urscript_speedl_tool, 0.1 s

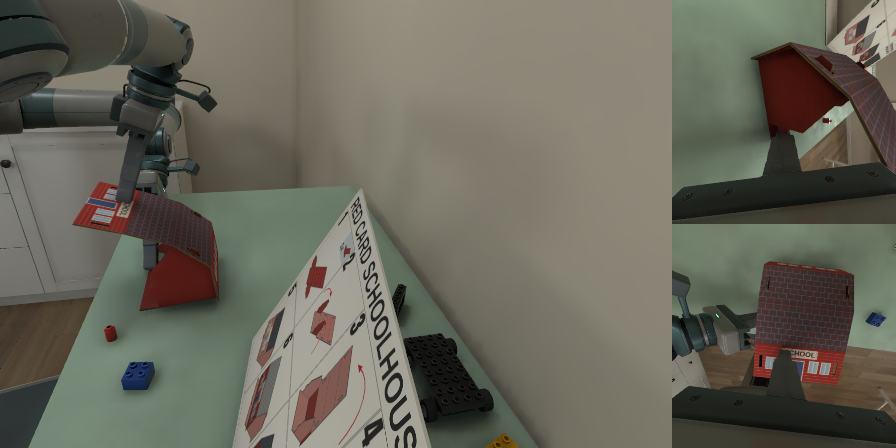R -344 292 639, -35 93 -9, 22 -1 -97, 0. L -336 449 667, 17 70 -70, 16 -72 -68, 0. Camera 1317, 2 46 89, 100 -5 0

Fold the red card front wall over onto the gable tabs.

speedl(in_tool([0.061, 0.001, 0.176, 0.00, 0.37, -0.01]), a=5) # right
rq_move(255) # right
speedl(in_tool([0.000, 0.000, 0.000, 0.00, 0.00, 0.00]), a=5) # left
rq_move(255) # left
